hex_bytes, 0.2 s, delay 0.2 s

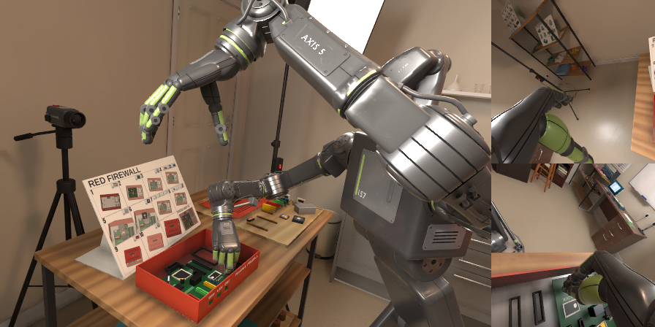R 6 516 769, 0 100 0, 30 0 -95, 0, tips 14 43 124, 23 48 125, 6 52 125, -10 42 60, -22 40 55. L -84 89 478, 0 100 0, 97 0 24, 96, tips 15 12 123, 21 -106 124, 4 -106 125, -13 -107 122, -28 -104 102. Base. Camera 568, 3 25 97, 99 -11 0

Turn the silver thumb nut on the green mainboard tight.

8118098047F97FDD54FFF8018287ED8008008008007F07FC8028067F380980D7F38027F8804800800800000800800800800800800800800800800800800800800800800800800
